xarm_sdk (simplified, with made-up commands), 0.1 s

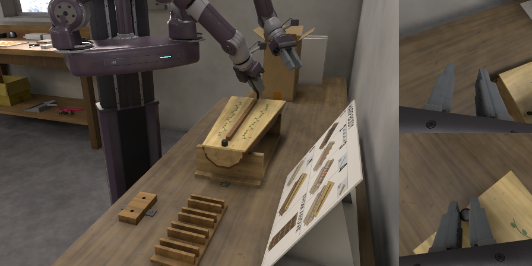R 192 413 170, -14 59 -80, 97 23 0, 15. L 195 571 235, 69 10 -71, 15 -99 0, 30. Base. Camera 1192 -296 516, -83 39 -40, 43 90 -2
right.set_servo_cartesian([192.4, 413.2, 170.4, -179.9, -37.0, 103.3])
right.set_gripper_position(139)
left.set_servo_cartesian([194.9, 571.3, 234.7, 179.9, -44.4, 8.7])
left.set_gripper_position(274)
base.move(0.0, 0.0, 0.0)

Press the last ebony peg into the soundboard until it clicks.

right.set_servo_cartesian([192.6, 413.2, 165.6, -179.9, -37.0, 103.3])
right.set_gripper_position(4)
left.set_servo_cartesian([194.7, 571.5, 234.7, 179.9, -44.3, 8.7])
